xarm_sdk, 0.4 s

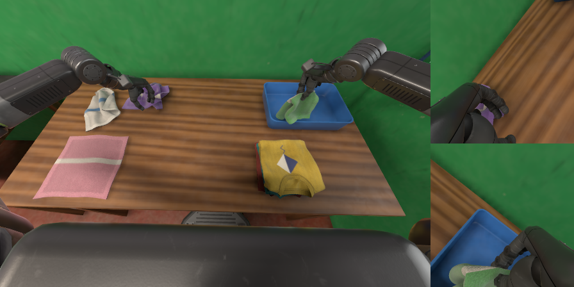R 544 -317 155, 0 0 -100, 100 0 0, 2, tips 8 31 125, 24 45 124, 6 51 127, -10 43 56, -22 42 51. L 507 283 130, -8 0 -100, -91 41 8, 33, tips 15 -23 124, 23 -71 125, 6 -71 125, -10 -41 66, -21 -39 60. Base. Camera 81 2 565, 50 1 -87, 2 -100 0
right.set_servo_cartesian([544.2, -316.8, 155.1, -179.9, -0.1, 90.1])
right.set_gripper_position(19)
right.move_thumb(8.4, 31.1, 124.7)
right.move_index(23.6, 45.2, 124.0)
right.move_middle(6.3, 51.2, 126.6)
right.move_ring(-10.0, 43.3, 55.6)
right.move_little(-21.8, 41.8, 50.9)
left.set_servo_cartesian([506.8, 282.8, 130.3, 175.5, -1.8, -114.4])
left.set_gripper_position(295)
left.move_thumb(15.1, -22.7, 124.2)
left.move_index(23.5, -70.9, 125.1)
left.move_middle(6.2, -71.0, 125.3)
left.move_ring(-9.8, -40.6, 66.3)
left.move_little(-20.9, -38.8, 59.7)
base.move(0.0, 0.0, 0.0)

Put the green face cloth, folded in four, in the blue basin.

right.set_servo_cartesian([581.0, -315.9, 173.9, -179.9, -0.1, 90.1])
right.set_gripper_position(0)
right.move_thumb(19.6, 71.1, 106.9)
right.move_index(17.0, 30.6, 116.9)
right.move_middle(4.3, 31.6, 114.8)
right.move_ring(-10.2, 43.6, 55.4)
right.move_little(-21.4, 41.8, 50.9)
left.set_servo_cartesian([507.2, 282.9, 130.0, 175.6, -1.9, -114.4])
left.set_gripper_position(298)
left.move_thumb(15.0, -22.8, 124.2)
left.move_index(23.5, -70.8, 125.2)
left.move_middle(6.3, -71.5, 125.3)
left.move_ring(-9.8, -40.6, 66.0)
left.move_little(-20.6, -38.8, 59.7)
base.move(0.1, 0.1, 0.0)
